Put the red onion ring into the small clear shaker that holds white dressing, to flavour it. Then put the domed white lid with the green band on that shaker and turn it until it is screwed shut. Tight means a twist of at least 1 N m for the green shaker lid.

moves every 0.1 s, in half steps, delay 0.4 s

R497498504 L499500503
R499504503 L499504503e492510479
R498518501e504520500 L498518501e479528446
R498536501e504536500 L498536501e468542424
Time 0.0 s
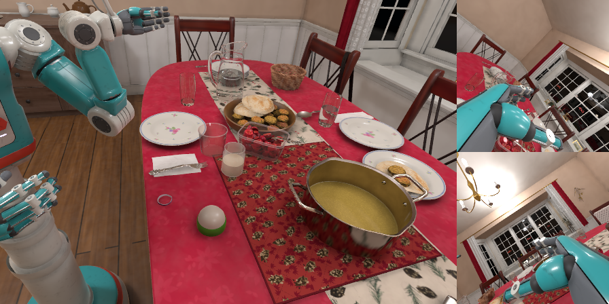C536 R443557309528483595590471468063t510492581i514569582m503570583r492570580l481569568e364564283 L467524404598483504503492400063t510508581i514431582m503430583r492430580l481431568e434580394

R498548501e504548500 L498548501e464550424
R499552503e504550500 L498552501e464548433
R497548504e504548500 L497550504e471540443
R497544504e504546498 L498544505e475534448
R497536504e504542498 L498538505e480524448
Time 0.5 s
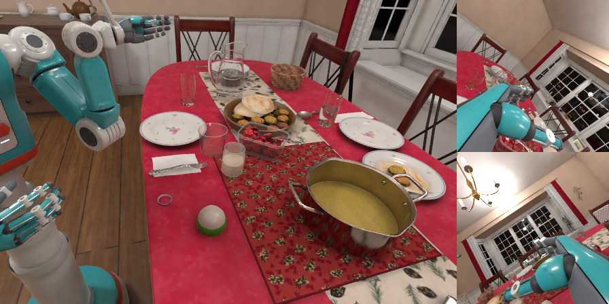C536 R443562309528483594590471468063t510492581i514569582m503570583r492570580l481569568e364568283 L467530404598483504503492400063t510508581i514431582m503430583r492430580l481431568e430585385

R497524504e503536496 L497526504e488510446
Le488494457
hold
hold
hold
